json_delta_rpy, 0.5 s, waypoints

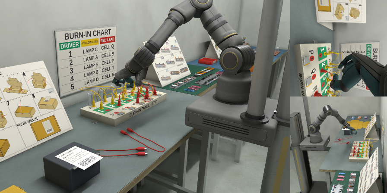R 477 150 153, 21 -55 -81, 95 30 4, 12, tips 14 22 91, 14 57 92, 6 36 62. Base. Camera -213 1069 499, 51 -80 -32, -84 -54 2

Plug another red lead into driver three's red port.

{"arm": {"position": {"x": -60.9, "y": 22.4, "z": -0.3}, "rotation": {"roll": 19.7, "pitch": 6.4, "yaw": -28.3}, "thumb": {"thumb_x": -0.5, "thumb_y": -0.1, "thumb_z": 0.5}, "middle": {"middle_x": 0.0, "middle_y": 0.0, "middle_z": 0.1}}, "base": {"forward": 0.2, "left": 0.0, "turn_left": 0.0}}
